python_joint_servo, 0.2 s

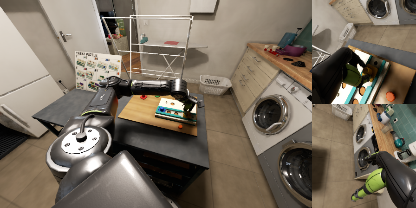R joints 9 129 19 115 -62 64 -145, 385 -305 345, 0 0 -100, 100 0 0, 96, tips 15 -12 123, 21 106 124, 4 106 125, -13 107 122, -28 104 102. L joints 74 58 -75 115 54 -72 54, 502 223 72, 0 0 -100, -100 10 0, 8, tips 15 -29 124, 16 -60 125, 6 -45 63, -10 -43 56, -22 -42 51. Torso joints 351. Base. Head 45 42. Camera 80 59 507, 53 53 -67, 71 -71 0
right.servo_j([0.160, 2.259, 0.338, 2.008, -1.088, 1.125, -2.529])
right.gripper.move(0.096)
right.move_thumb(0.015, -0.012, 0.123)
right.move_index(0.021, 0.106, 0.124)
right.move_middle(0.004, 0.106, 0.125)
right.move_ring(-0.013, 0.107, 0.122)
right.move_little(-0.028, 0.104, 0.102)
left.servo_j([1.293, 1.015, -1.304, 2.014, 0.941, -1.250, 0.939])
left.gripper.move(0.008)
left.move_thumb(0.015, -0.029, 0.124)
left.move_index(0.016, -0.060, 0.125)
left.move_middle(0.006, -0.045, 0.063)
left.move_ring(-0.010, -0.043, 0.056)
left.move_little(-0.022, -0.042, 0.051)
torso.move(0.351)
base.move(0.000, 0.000, 0.000)
head.move(0.785, 0.733)

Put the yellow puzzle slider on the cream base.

left.servo_j([1.280, 1.016, -1.307, 2.013, 0.929, -1.238, 0.942])
left.gripper.move(0.000)
left.move_thumb(0.017, -0.049, 0.118)
left.move_index(0.019, -0.041, 0.118)
left.move_middle(0.006, -0.044, 0.063)
left.move_ring(-0.010, -0.044, 0.056)
left.move_little(-0.021, -0.041, 0.051)
head.move(0.783, 0.733)
